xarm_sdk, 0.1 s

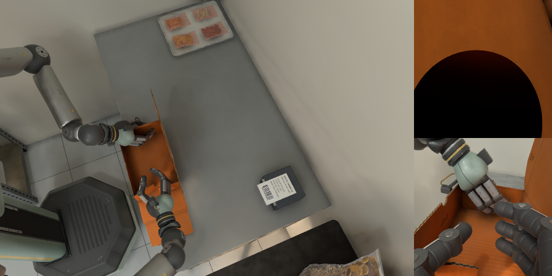R 474 -86 854, -2 99 -10, 97 4 23, 25, tips 0 -21 144, 23 21 146, 0 21 146, -23 21 146. L 520 104 797, 73 5 -68, 7 99 15, 4, tips 0 18 144, 23 -6 146, 0 -4 145, -23 -1 144. Base. Camera 546 -430 1929, 14 35 -93, 92 -39 0
right.set_servo_cartesian([474.1, -86.4, 853.8, 114.5, -75.6, 157.1])
right.set_gripper_position(166)
right.move_thumb(0.0, -21.3, 144.4)
right.move_index(23.0, 20.9, 146.2)
right.move_middle(0.0, 21.0, 146.0)
right.move_ring(-23.0, 20.6, 146.2)
left.set_servo_cartesian([519.9, 104.0, 797.4, 167.5, 45.9, 167.1])
left.set_gripper_position(24)
left.move_thumb(0.0, 17.8, 143.8)
left.move_index(23.0, -6.3, 145.7)
left.move_middle(0.0, -3.5, 145.4)
left.move_ring(-23.0, -0.8, 143.6)
base.move(0.0, 0.0, 0.0)

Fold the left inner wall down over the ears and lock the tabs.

right.set_servo_cartesian([472.7, -86.5, 849.8, 112.1, -75.2, 159.4])
right.set_gripper_position(175)
right.move_thumb(0.0, -22.5, 144.0)
right.move_index(23.0, 21.0, 146.2)
right.move_middle(0.0, 21.1, 145.9)
right.move_ring(-23.0, 20.7, 146.1)
left.set_servo_cartesian([518.6, 103.9, 798.7, 178.9, 46.8, 174.9])
left.set_gripper_position(0)
left.move_thumb(0.0, -12.2, 127.0)
left.move_index(23.0, 9.2, 137.8)
left.move_middle(0.0, 12.8, 136.7)
left.move_ring(-23.0, 9.9, 137.6)
base.move(0.0, -0.1, -0.1)
